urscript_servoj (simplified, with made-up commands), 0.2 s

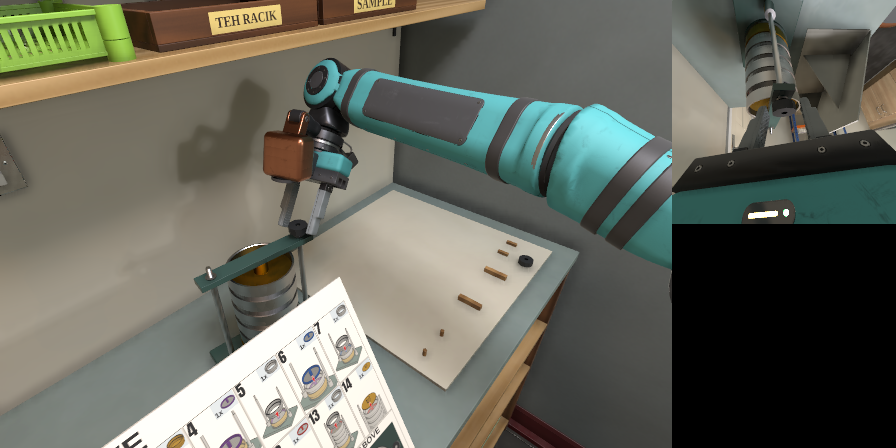R joints -6 14 77 36 103 -110, 735 193 1057, -30 54 -79, -87 -49 -1, 44. Base. Camera 252 413 1407, 71 -43 -56, -54 -84 -3
servoj([-0.0972, 0.2494, 1.3454, 0.6198, 1.7932, -1.9238])
rq_move(154)
set_base([0.000, 0.000, 0.0000])

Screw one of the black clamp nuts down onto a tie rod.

servoj([-0.0979, 0.2529, 1.3397, 0.6178, 1.8014, -1.9169])
rq_move(207)
set_base([0.000, 0.000, 0.0002])
